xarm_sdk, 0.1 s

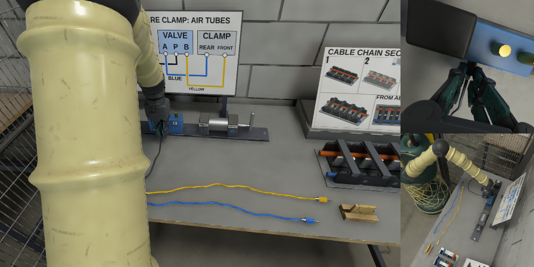R 784 -180 60, 1 0 -100, -16 -99 0, 14. Camera 160 -317 651, 71 -2 -70, -5 -100 -3
arm.set_servo_cartesian([784.0, -179.7, 59.6, -179.7, -0.5, -9.3])
arm.set_gripper_position(108)

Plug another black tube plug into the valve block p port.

arm.set_servo_cartesian([783.4, -179.3, 60.3, -179.8, -0.5, -9.4])
arm.set_gripper_position(246)
